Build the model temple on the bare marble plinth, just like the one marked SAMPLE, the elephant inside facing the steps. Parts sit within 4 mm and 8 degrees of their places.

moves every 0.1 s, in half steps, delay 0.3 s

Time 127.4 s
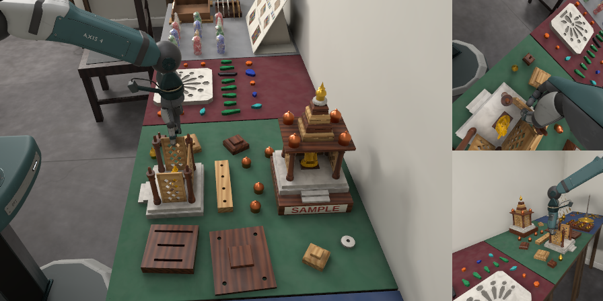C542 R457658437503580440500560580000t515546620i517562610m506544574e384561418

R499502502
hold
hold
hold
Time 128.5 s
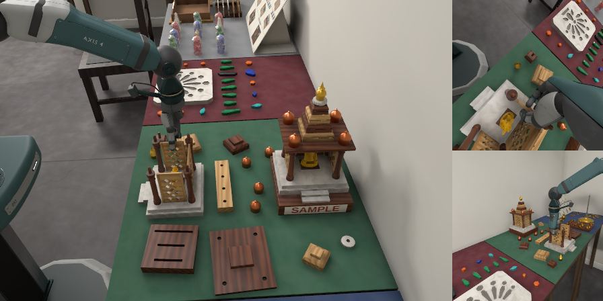C542 R457659434502580440500560580000t516544621i518561610m506544574e384561417

Rt500499500
Rt500499500
Rt500499500
Rt500499500
Rt500499500
R500498500t500493499i498513500
R500486500500498500500t499469494i497521505
R502468501t500472494
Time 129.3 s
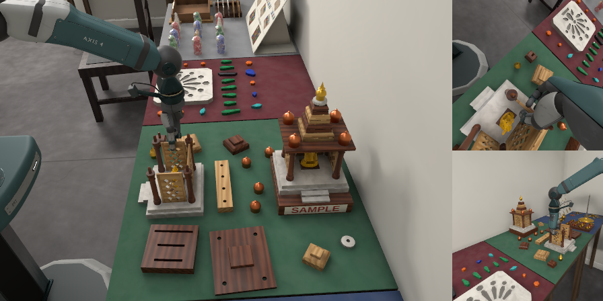C542 R457659434502580440500560580000t516542621i518561610m506544574e384561417

R502446496500500500500t499477495i499511504
R507432488501506498500t499490497i500504501
R515434467503518495500t498496499
R525448445504532488500
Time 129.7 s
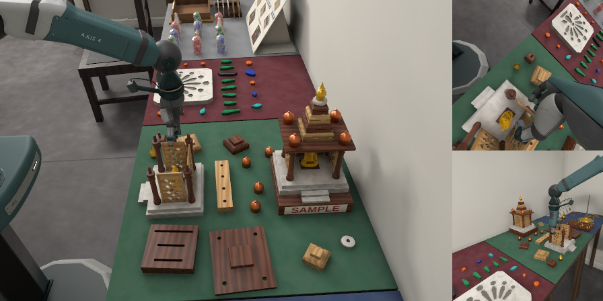C542 R457655434503580440499560580030t515517616i515581614m506544574e383560417

R537464427507544483500t501500500
R544474412507552479500
R552484406509556475500
R559494402509556475500
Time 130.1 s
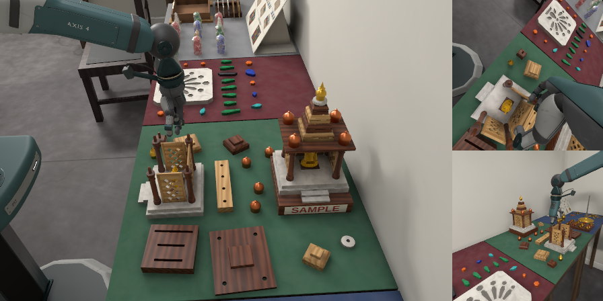C542 R461642426498581442516558580038t514511614i515583615m506544574e379557413

R564502400509552478500
R566508401509550478500
R567518404508546477500
R566528406508542477500
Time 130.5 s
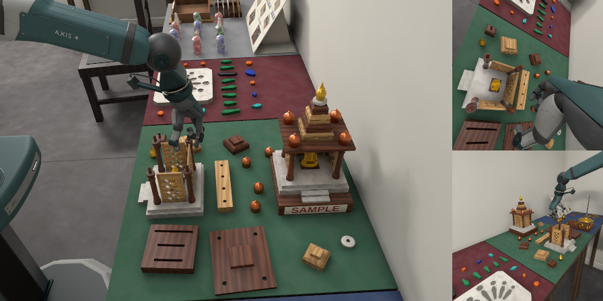C542 R472640407490586450555547569038t515511614i515583615m506544574e379556406

R563540411507538479500
R558552416507536479500
R549564424509534480500
R542574434509532480500
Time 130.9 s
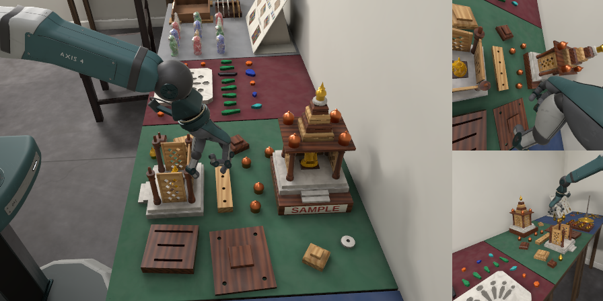C542 R486644389488591460581532549038t515511614i515583615m506544574e385560399

R534588444508530477500
R527598453509530475500
R518604466510526476500
R511604479509522480500
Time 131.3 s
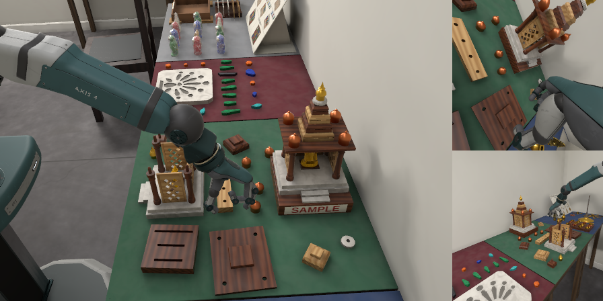C542 R496658374491595468594518528038t515511614i515583615m506544574e393567393

R504588488505512487500
R500564496501504494500
R499534502
hold
